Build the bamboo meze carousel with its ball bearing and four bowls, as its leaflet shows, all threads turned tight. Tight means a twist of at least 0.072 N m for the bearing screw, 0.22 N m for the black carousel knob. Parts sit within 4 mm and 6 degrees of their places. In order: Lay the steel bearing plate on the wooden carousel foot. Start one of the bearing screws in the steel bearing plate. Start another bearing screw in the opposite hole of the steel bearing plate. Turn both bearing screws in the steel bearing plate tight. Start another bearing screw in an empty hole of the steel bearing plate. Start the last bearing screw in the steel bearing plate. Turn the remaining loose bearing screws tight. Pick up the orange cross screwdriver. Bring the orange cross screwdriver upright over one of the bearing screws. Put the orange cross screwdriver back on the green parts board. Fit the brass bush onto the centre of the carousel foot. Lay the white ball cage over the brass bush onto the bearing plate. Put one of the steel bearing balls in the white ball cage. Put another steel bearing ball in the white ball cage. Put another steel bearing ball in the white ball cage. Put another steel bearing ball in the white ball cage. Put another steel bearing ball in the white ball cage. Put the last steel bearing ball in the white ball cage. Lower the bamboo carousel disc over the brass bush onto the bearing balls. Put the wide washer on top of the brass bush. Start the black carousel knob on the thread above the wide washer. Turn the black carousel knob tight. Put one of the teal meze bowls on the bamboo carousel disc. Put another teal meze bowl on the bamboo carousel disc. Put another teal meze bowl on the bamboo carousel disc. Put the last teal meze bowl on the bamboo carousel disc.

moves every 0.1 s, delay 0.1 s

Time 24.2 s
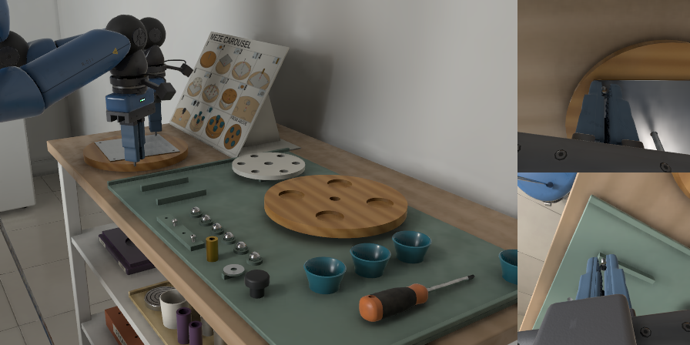C520 R435590524500600500516500599008e390547461 L433598601500600500529500404008e364546561

R479499542500453501500
R478499543500453501500
R478499544501453500500
R479500542501455500500
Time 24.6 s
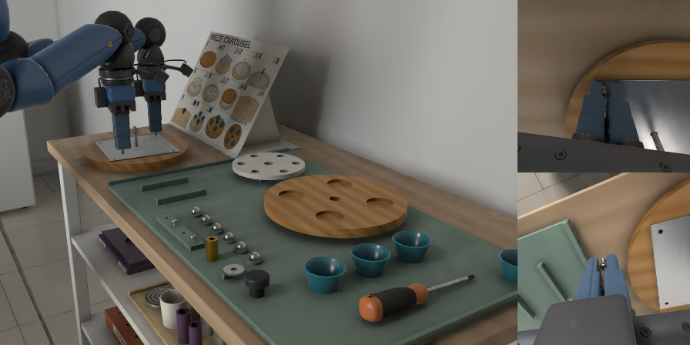C520 R423590545500600500439500579008e393545473 L433598601500600500529500404008e364546561

R484506531500467500500
R491511519500480501500
R497508509501491501500
R500503502
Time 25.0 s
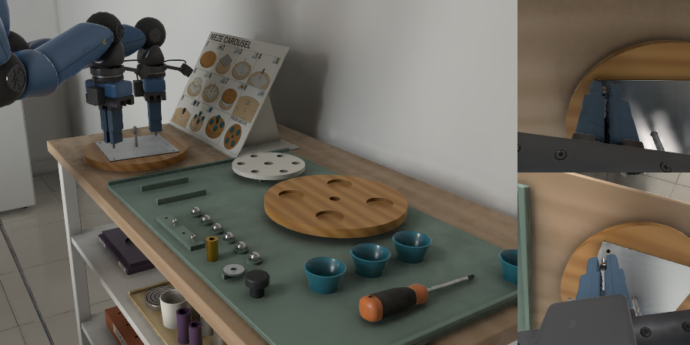C520 R418593554500600500415500553008e393542479 L433598601500600500529500404008e364546561

R500501500500500500500
hold
R501501501
R501507501
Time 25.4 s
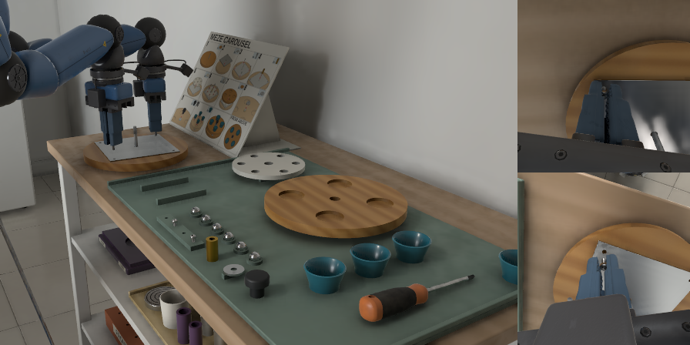C520 R418593555500600500415500552008e393542479 L433598601500600501529500404008e364546561

R500512501
R500512500
R500509500
R501507501
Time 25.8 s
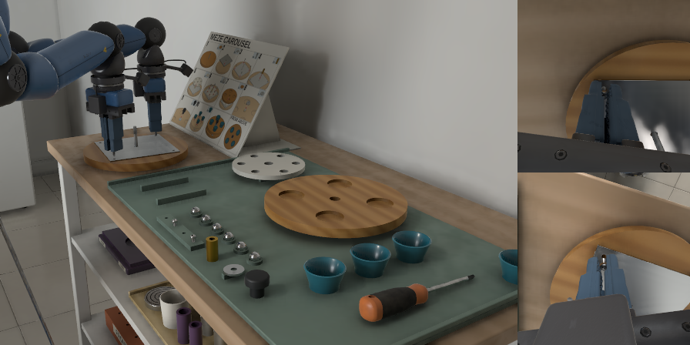C520 R418598555500600500415500552008e393543479 L433598601500600500529500404008e364546561

R501506501
hold
hold
hold
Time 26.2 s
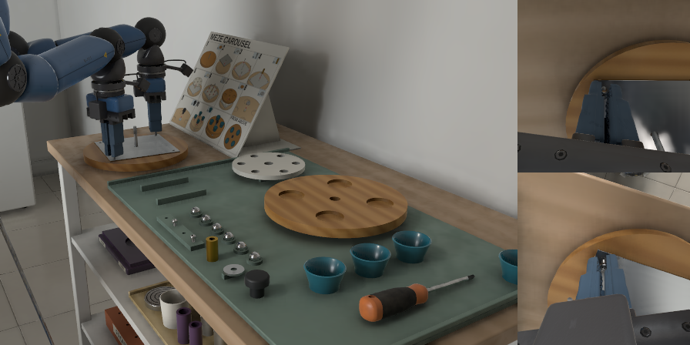C520 R418600555500600500415500552008e393543479 L433598601500600500529500404008e364546561

L500502500
L499500499
hold
R500500500 L499501499
L500502499
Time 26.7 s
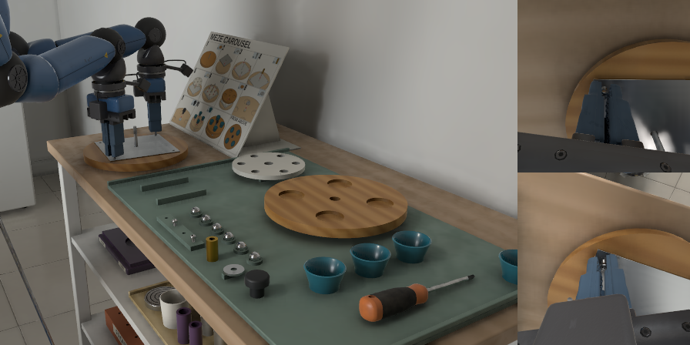C520 R418600555500600500415500552008e393543479 L433599600500600500529500404008e363546561

L500504499
hold
hold
hold
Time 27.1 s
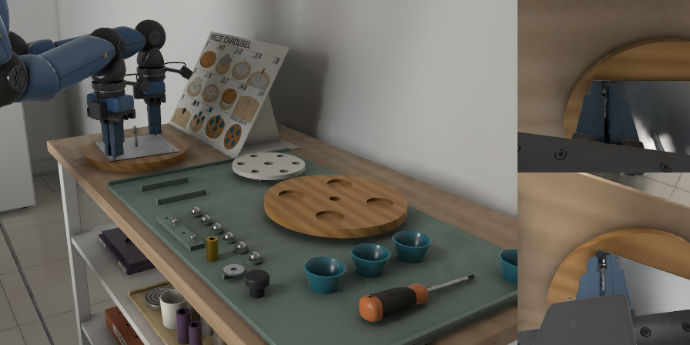C520 R418600555500600500415500552008e393543479 L433600600500600500529500404008e363546561

hold
R500503500 L500503500
R500506500500504500500 L500506500500504500500
R500504500500523500500 L500504500500523500500
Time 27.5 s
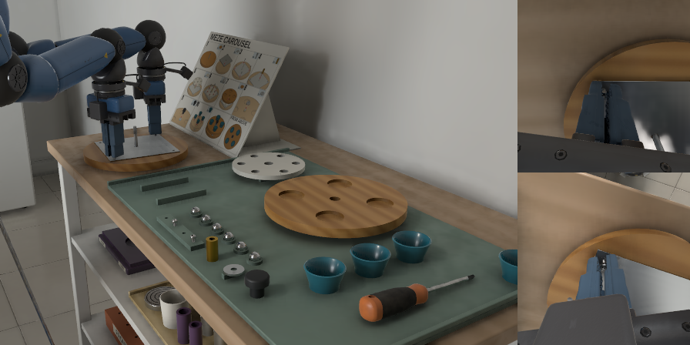C520 R418601555499600500415500553008e393543479 L433601600500600500528500404008e363546561

R501502500500543499500 L500501500500543500500
R501502500500552499500 L500500500500552500500
R500502500500554500500 L500500499499554500500
R500502500501554500500 L500500499499554500500
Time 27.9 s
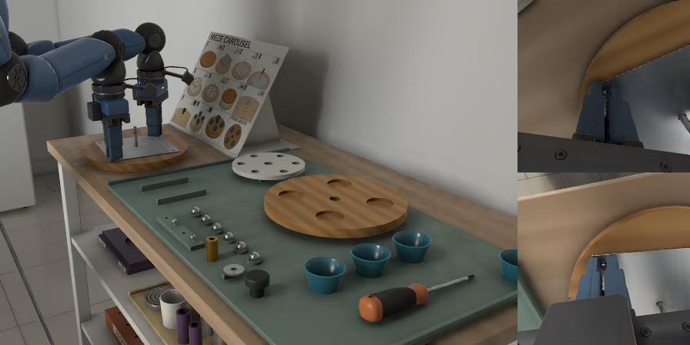C520 R418601555500600500465500593008e393543479 L432601600500600501464501407008e363546560

R500502500500554500500 L500500499499553500500
R500502500500554500500 L500500499500553500500
R500502500500555500500 L500500500500554500500
R500501500500555500500 L500500500500554501500
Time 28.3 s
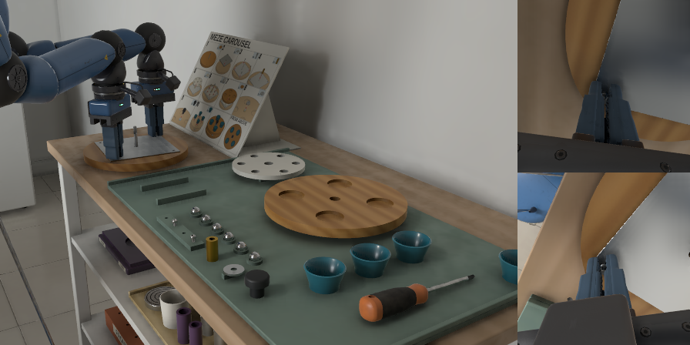C520 R418601554500600500545500589008e393543479 L433601600500600501407501464008e363546560

R500501500500554500500 L500500500500554501500
R500501500500554500500 L500500500500553500500
R500501500500554500500 L500500500500553500500
R500501500500554500500 L500500500500554501500
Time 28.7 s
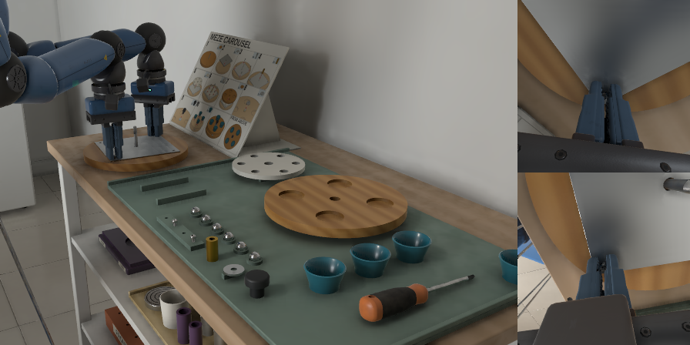C520 R418601554500600500596500527008e393543478 L433601600500600500410500544008e363546560

R500501500500554500500 L500500500500554501500
R500501500500555500500 L500500500500554500500
R500501501500555500500 L500500500500553500500
R500501501500554500500 L500500500500553500500
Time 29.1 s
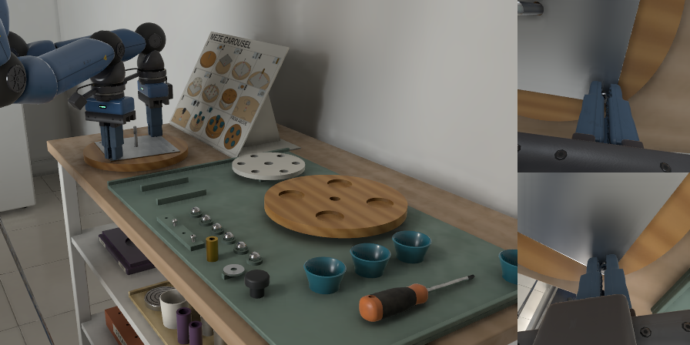C520 R418601554500600500584500446008e393543479 L433601600500600500473500596008e363546560

R500501501500554500500 L500500500500554501500
R500501501500554500500 L500500500500554501500
R500501501500555500500 L500500499500554500500
R500501501500555499500 L500500499500554500500
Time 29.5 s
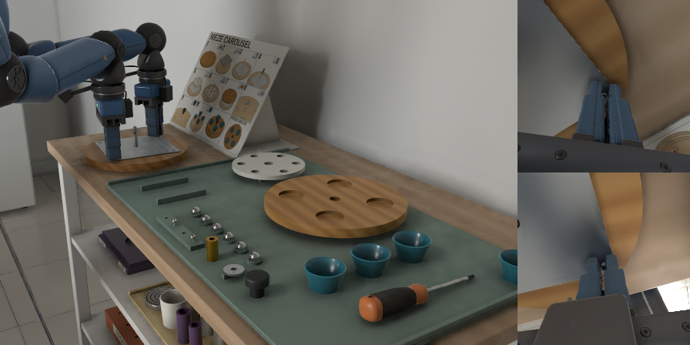C520 R418601555500600500507500400008e393543479 L433601600500600500561500579008e363546561

R500501501500554499500 L500500499500554500500
R501501501501554500500 L500500499499553500500
R501501501501554500500 L500500499499553500500
R501501501501554500500 L500500499500554500500
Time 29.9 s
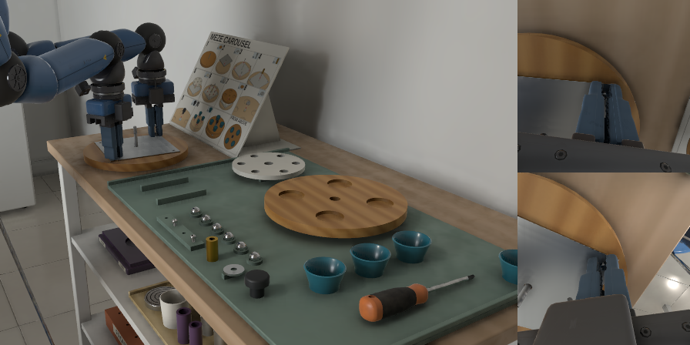C520 R418601555500600500439500421008e393543479 L433601600500600500598500518008e363546561

R501501500500554500500 L499500499500554500500
R501501500500555500500 L499500499500554500500
R501501500500551499510 L499500499500550500510
R501501500500531499506 L499499499500531501506
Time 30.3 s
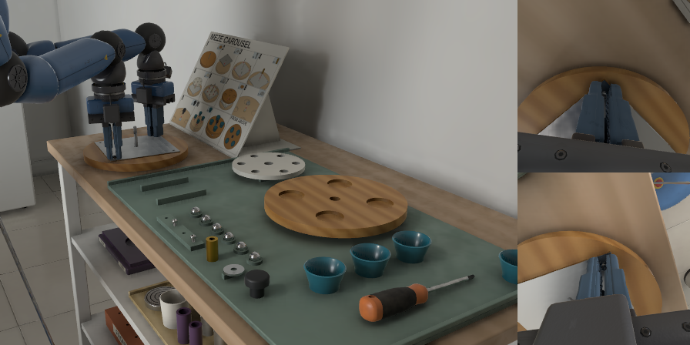C520 R418601555499600500400499491008e393543479 L433602600501600501580500440008e363546560

R501501500500511500500
L500499500499501500500
hold
L500500500
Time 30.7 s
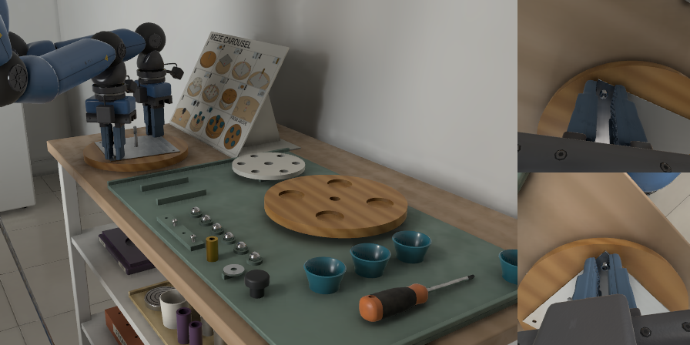C520 R418601555500600500400500510014e393543479 L433601600500600500568500427018e363546561

hold
hold
hold
hold
L501500500
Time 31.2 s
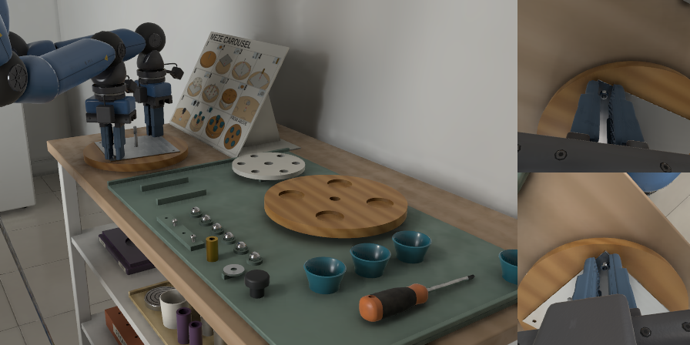C520 R418601555500600500400500510014e393543479 L433601600500600500568500427014e363546561

R499500499500496500500 L501500500500496500500
R499500499500477500500 L500500500500477500500
R500500500500456500500 L500500500500457500500
R500500500500448500500 L500500500500448500500
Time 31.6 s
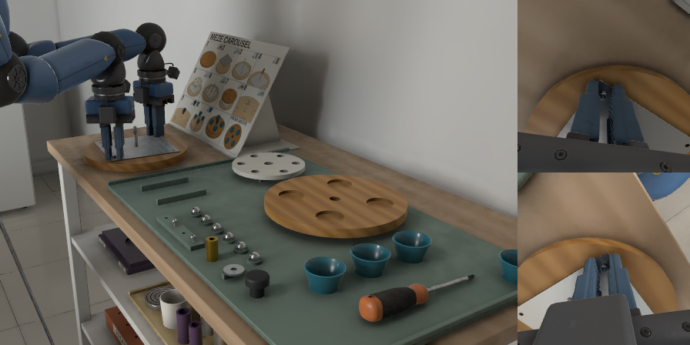C520 R418602555500600500403500474014e393543479 L433602600500600500589500455014e363546561

R500500500500447500500 L500500500500446500500
R500500500500446500500 L500500500500446500500
R500500500500446500500 L500499500500447500500
R500500500500446500500 L499499499500447501500
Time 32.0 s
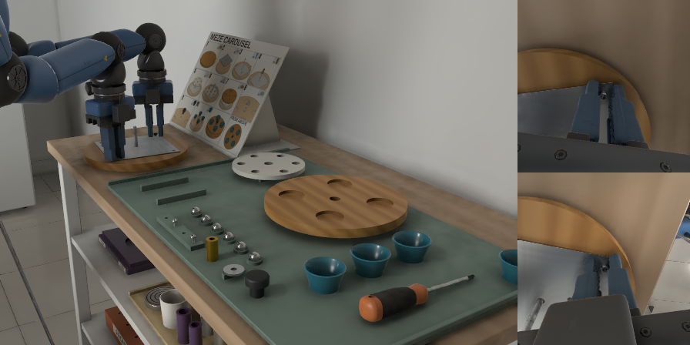C520 R418602555500600500454500411014e393543479 L433601600501600500594500535014e363546561

R500500500500446500500 L499500499500446501500
R500500499500447500500 L500500500500446500500
R499500499500447500500 L500500500500446500500
R499500500500446500500 L500500500500446500500
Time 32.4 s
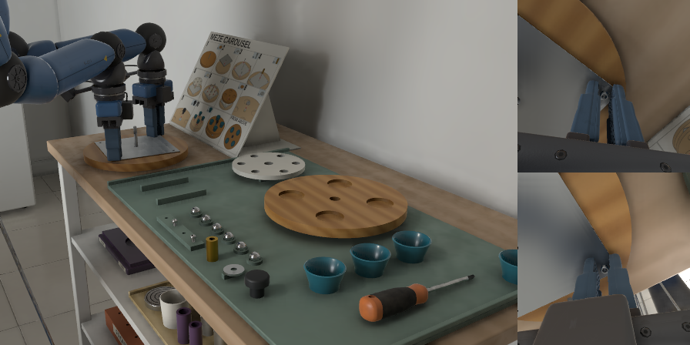C520 R418602555500600500534500406014e393543479 L433602600500600500537500593014e363546561

R500500500500446500500 L500500500500447500500
R501500500500446500500 L500500500500446500500
R501500500500446500500 L500500500500446500500
R500500500500447500500 L500499500500447500500
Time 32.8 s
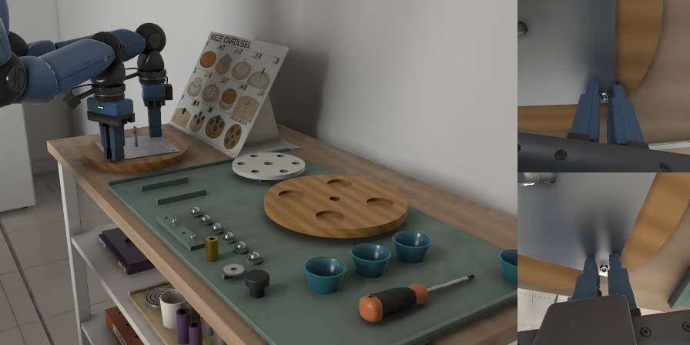C520 R418602555500600500593500462014e393543479 L433602600500600500456500590014e363546561

R500500500500447500500 L500499500500447500500
R500500500500446500500 L500500500500446500500
R500500500500446500500 L500500500500446500500
R500500500500446499500 L500500500500446500500
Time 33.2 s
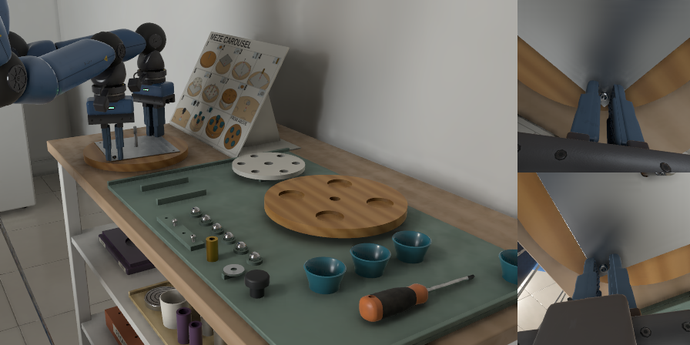C520 R418602554500600500590500543014e393543479 L433602600500600500404500528014e363546561

R500500501500446499500 L500500500500446500500
R499500500500447500500 L500500500500447500500
R500500500500447500500 L500499500500447500500
R500500499500446500500 L500499500500446500500
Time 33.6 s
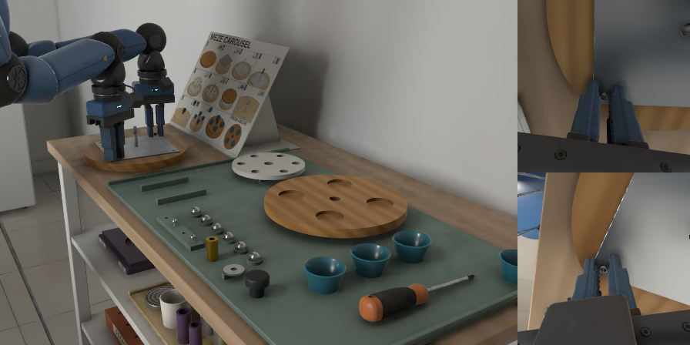C520 R418602555500600500529500596014e393543479 L433602600500600500415500448014e364546561

R500500500500446500500 L500500500500446500500
R500500500500446500500 L500500500500446500500
R500500500500446500500 L500500500500447500500
R500500500500447500500 L500500500501447500500
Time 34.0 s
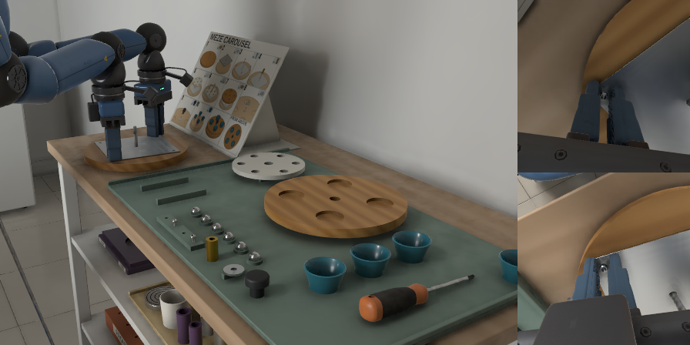C520 R418602555500600500448500586014e393543479 L433602600500600500481500402014e364546561

R500500500500451500500 L500500500501450500500
R500500499500469500500 L500500499500469500500
R500500500
L500499500500499500500
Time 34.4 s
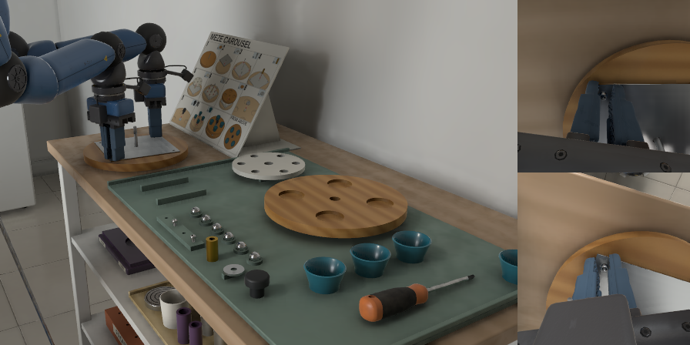C520 R418602555500600500415500552014e393543479 L433602600500600500529500404014e364546561

R500500500500500500486 L500499500500500500486
hold
L500500500
hold
hold
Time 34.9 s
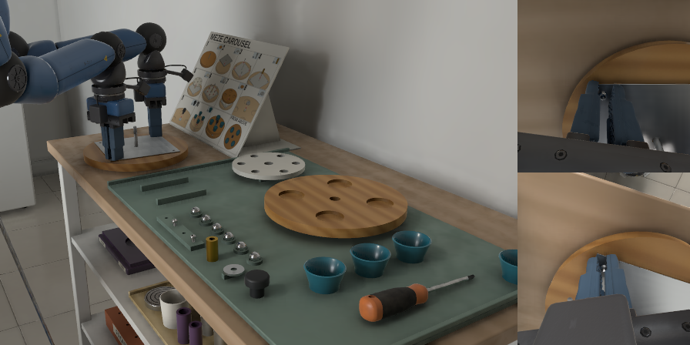C520 R418602555500600500415500552008e393543479 L433601600500600500529500404008e364546561

hold
R500500500500504500500 L500500500500504500500
R500500500500523500500 L500500500500523500500
R500500500500543500500 L500500500500543500500
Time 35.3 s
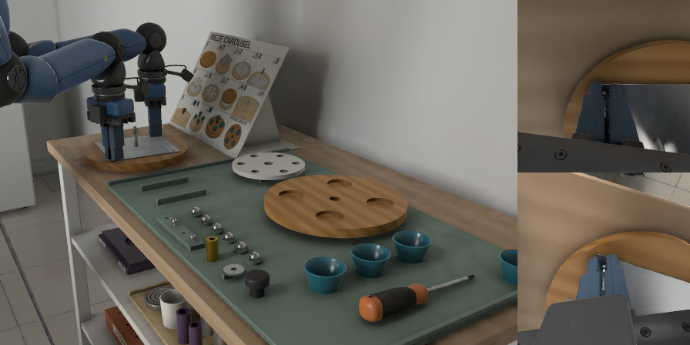C520 R418602555500600500424500565008e393543479 L433601600500600500514500401008e364546561

R500500500500552500500 L500500500500552500500
R500500500500554500500 L500500500500554500500
R500500500500554500500 L500500500500554500500
R500500500500554500500 L500500500500554500500
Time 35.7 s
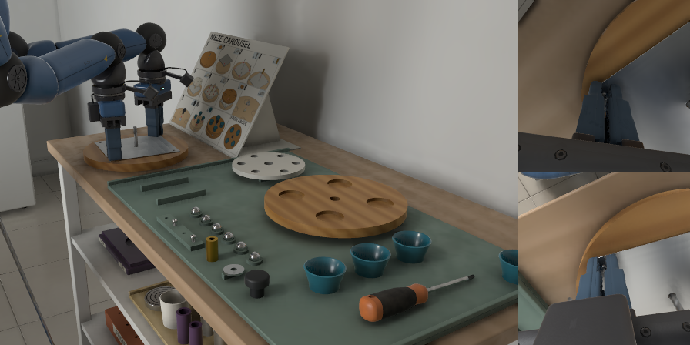C520 R418602555500600500485500599008e393543479 L433602600500600500445500416008e363546561

R500500500500553500500 L500500500500553500500
R500500500500554500500 L500500500499553500500
R500500501500554500500 L500500500499554500500
R500500501500553500500 L500500500500554500500
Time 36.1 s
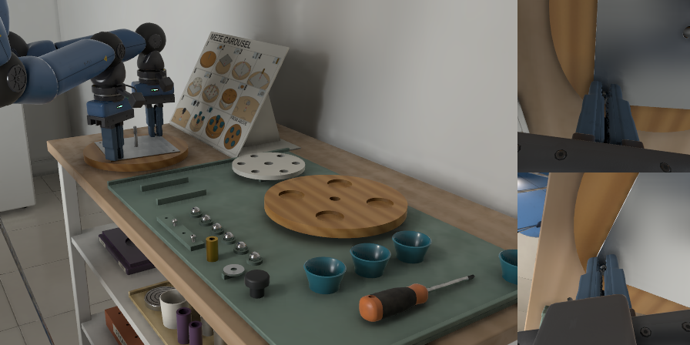C520 R418602554500600500563500577008e393543479 L433602600500600500401500484008e363546561

R500500501500554500500 L500500500500554500500
R500500501500554500500 L500500500500554500500
R500500501500554500500 L500500500500553500500
R500500501501554500500 L500500500500553500500
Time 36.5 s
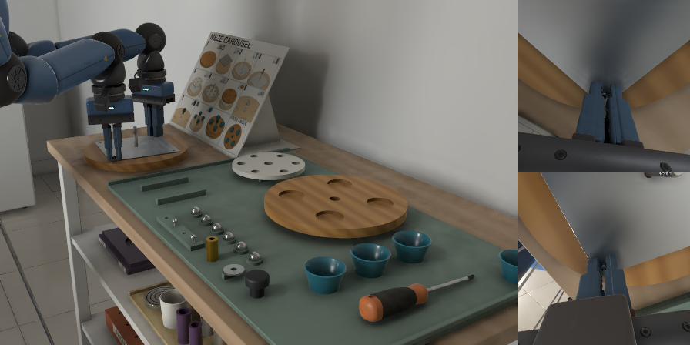C520 R418602554500600500600500505008e393543479 L433602600500600500422500562008e363546561

R500500501501553500500 L501500500500554500500
R500500501500553500500 L501500500500554500500
R500500501500554500500 L501500500500554500500
R500500501500554500500 L500500500500554500500
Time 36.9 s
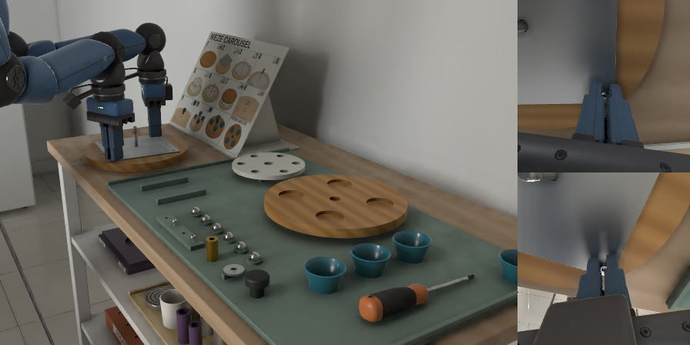C520 R418602554500600500571500430008e393543479 L433602600500600500493500600008e363546561

R501500501500554500500 L500500500500554500500
R501500501501554500500 L501500500500553500500
R501500501501554500500 L501499499500553500500
R501500500500553500500 L500499499500554500500
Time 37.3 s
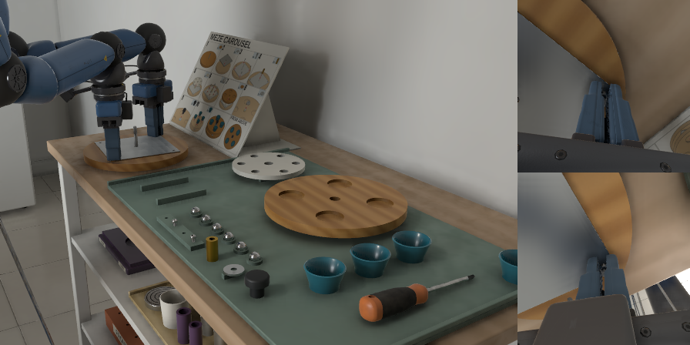C520 R418602555500600500496500400008e393543479 L433602600500600500569500572008e363546561

R501500500500553500500 L500499499500554500500
R501500500500554500500 L500499499500554500500
R501500500500554500500 L500499499500554500500
R501500500500554500500 L500499499500554500500
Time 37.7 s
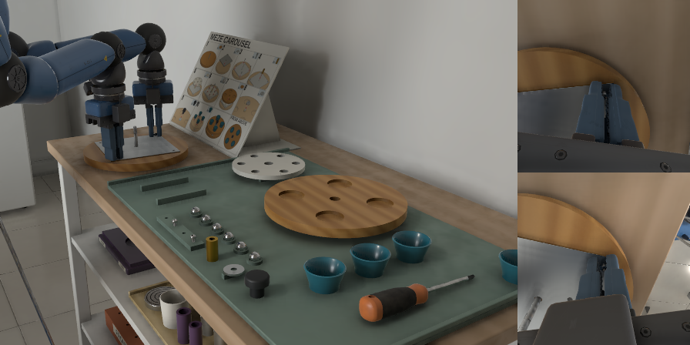C520 R418602555500600500424500435008e393543479 L433602600500600500600500497008e363546560

R500500500500554499500 L500499499500553500500
R500500500500550499510 L500499499500549500510
R500500500500531500506 L500499499500531500506
hold
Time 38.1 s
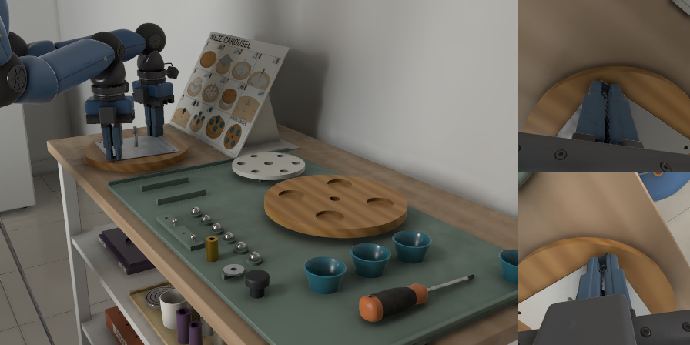C520 R418602555500600500400500506008e393543479 L433602600500600501571500430008e363546560

hold
L500499499499500500500
L500500500
hold
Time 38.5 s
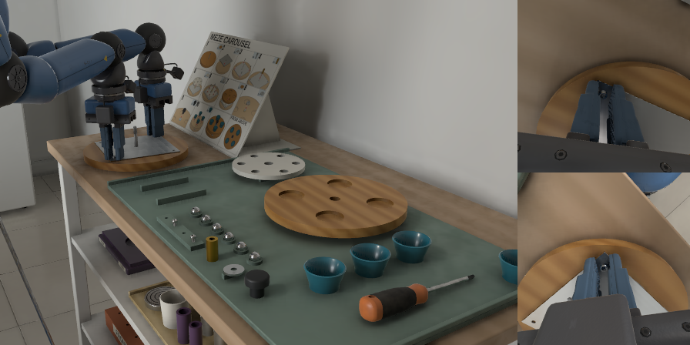C520 R418602555500600500400500509014e393543479 L433601600500600500568500427014e363546561

hold
hold
hold
R500500500500477500500 L500499500500477500500
R500500500500454500500 L500499500500454500500
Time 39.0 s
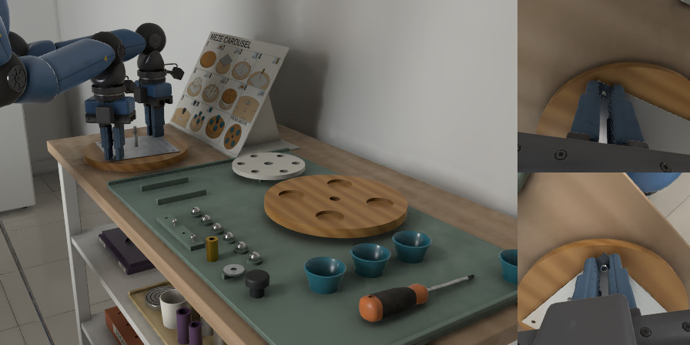C520 R418602555500600500400500494014e393543479 L433601600500600500578500437014e363546561

R500500499500447500500 L500500500500447500500
R500500499500447500500 L500500500500446500500
R500500500500447500500 L500500500500446501500
R500500500500446500500 L500500499500446501500
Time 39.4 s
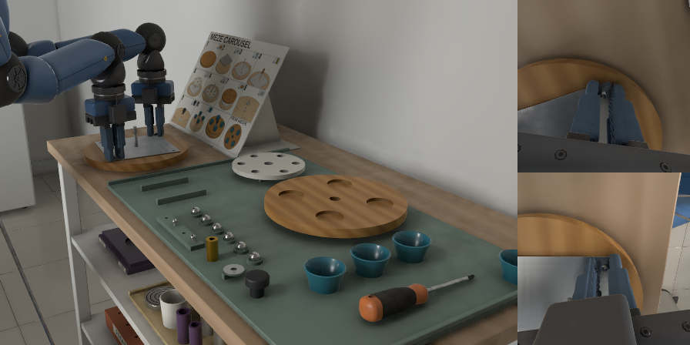C520 R418602555500600500436500423014e393543479 L433602600500600500599500515014e364546561

R500500500500446500500 L500500499500447500500
R500500500500446500500 L499500500500447500500
R500500500500446500500 L500499500500446500500
R500500500500446500500 L500499500500446500500
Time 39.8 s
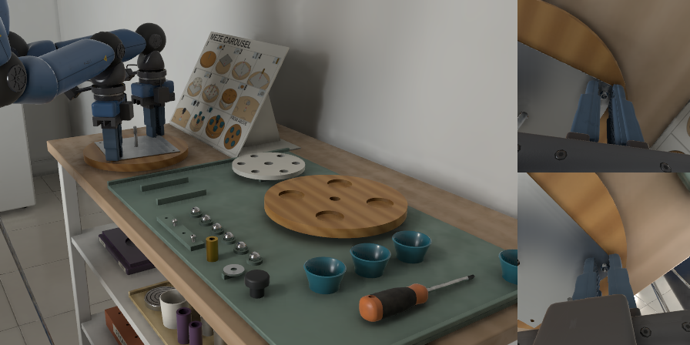C520 R418602555500600500514500401014e393543479 L433602600500600500555500583014e363546561

R500500500500447500500 L500500500500447500500
R500500500500447500500 L500500500500446500500
R500500500500446500500 L500500500500446500500
R500500500500446500500 L500500500500447500500
